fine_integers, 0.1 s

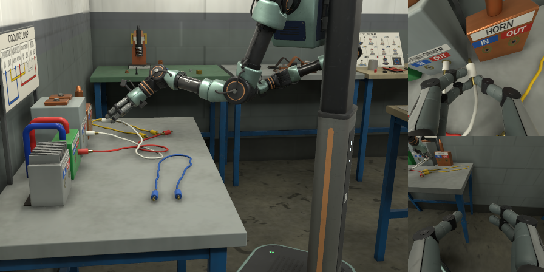R 393 -261 70, 74 57 -36, 63 -78 6, 49, tips 0 -34 145, 12 32 147, -12 32 147. L 619 385 79, 57 53 -63, 40 -85 -34, 6, tips 0 5 143, 12 -23 146, -12 -11 144. Base. Camera -420 1726 487, 43 -86 -27, -89 -45 1
39260,-26072,6971,-21988,-8272,-15373,4860,0,-3386,14526,1151,3184,14658,-1152,3184,14658,61912,38485,7869,-24426,-3556,-9601,566,0,543,14271,1151,-2317,14642,-1151,-1149,14429,0,0,0

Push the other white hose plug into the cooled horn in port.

39286,-26051,6966,-21980,-8267,-15375,4909,0,-3423,14556,1151,3219,14664,-1152,3219,14664,64784,36552,6377,-24990,-2143,-10106,0,0,-596,13654,1151,-2322,14637,-1152,914,13357,-3,-2,-1
